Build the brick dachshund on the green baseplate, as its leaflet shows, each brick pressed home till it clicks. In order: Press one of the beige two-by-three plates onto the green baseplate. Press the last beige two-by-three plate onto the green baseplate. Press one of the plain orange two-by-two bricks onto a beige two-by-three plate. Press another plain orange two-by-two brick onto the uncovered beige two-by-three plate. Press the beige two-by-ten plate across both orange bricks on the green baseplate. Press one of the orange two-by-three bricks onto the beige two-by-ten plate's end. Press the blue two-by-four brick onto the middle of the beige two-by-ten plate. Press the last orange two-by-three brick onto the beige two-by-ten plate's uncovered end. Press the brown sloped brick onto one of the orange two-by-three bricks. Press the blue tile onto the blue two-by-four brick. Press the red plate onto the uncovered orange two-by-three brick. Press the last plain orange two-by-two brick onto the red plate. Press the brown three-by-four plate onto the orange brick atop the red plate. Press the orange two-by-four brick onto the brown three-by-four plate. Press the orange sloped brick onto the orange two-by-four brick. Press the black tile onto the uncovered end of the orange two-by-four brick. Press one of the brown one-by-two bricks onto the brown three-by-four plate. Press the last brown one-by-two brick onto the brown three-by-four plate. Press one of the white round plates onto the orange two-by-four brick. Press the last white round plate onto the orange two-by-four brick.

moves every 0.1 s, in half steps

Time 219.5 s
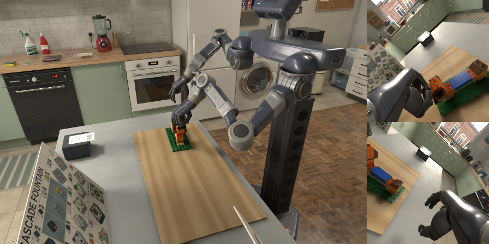C528 R493641581500600500402500478051t515514624i524580626m506579625r490540566l479539559e557571654 L495643508500600500598500522000t518458606i519447607m507456568r490460560l479460555e552623447

L504514497t500498499i500503499m499500500l500499500
Lt500495498i501505498m500500499r500499499l500499500
L504510500501500498500m500500498r500499498l500499499
L503504499l500499498
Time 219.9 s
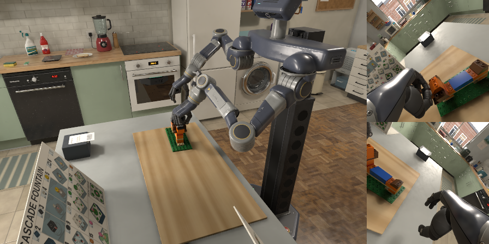C528 R493641581500600500402500478051t515514624i524580626m506579625r490540566l479539559e557571654 L495644508499600501598500522000t518458605i519447607m507456566r490459559l478459553e552623447

L503496499m500499498r500499498
L503490499m500499498l500500498
L503488499r500499499
L505490498r499499499
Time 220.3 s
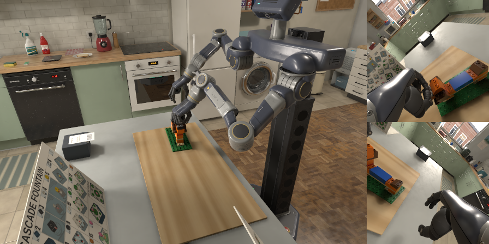C528 R493641581500600500402500478051t515514624i524580626m506579625r490540566l479539559e557571654 L495643508500600501598500522000t518458606i519448607m507455564r490458557l478458551e551622447

hold
hold
hold
L501496498
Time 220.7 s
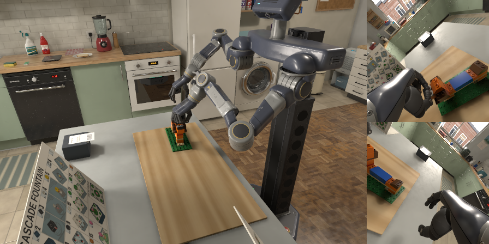C528 R493641581500600500402500478051t515514624i524580626m506579625r490540566l479539559e557571654 L495642508500600501598500522000t518458606i519448607m507455563r489457556l478459551e551622447

L500492500t500498499i500502499
L499484506t500499499i500501499m500501502r500501502l501500502
L496480516m500501503r500501503l501501503
L491482527m500501503
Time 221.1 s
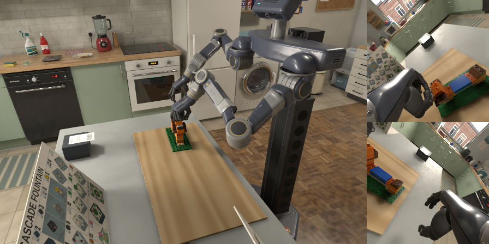C528 R493641581500600500402500478051t515514624i524580626m506579625r490540566l479539559e557571654 L494639510500600501598500522000t517459606i519447607m507456565r490458559l478459553e549620449

L485490533m500500503r500501502
L489500526l500500501
L495510513
L501516503
